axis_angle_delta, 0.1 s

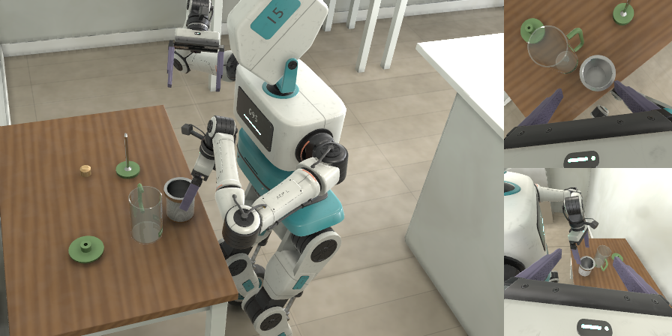R 241 -191 1191, 39 76 -53, 90 -42 6, 128. L 326 -8 961, 23 -19 -95, -64 -77 0, 128. Base. Camera 892 1199 2244, -40 -63 -66, -88 47 8

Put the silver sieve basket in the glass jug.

right position: 0.0 -0.1 0.0
left position: 0.1 -2.7 0.1; rotation: -0.07 -0.17 0.98 2.7
base: 0.0 0.0 0.0
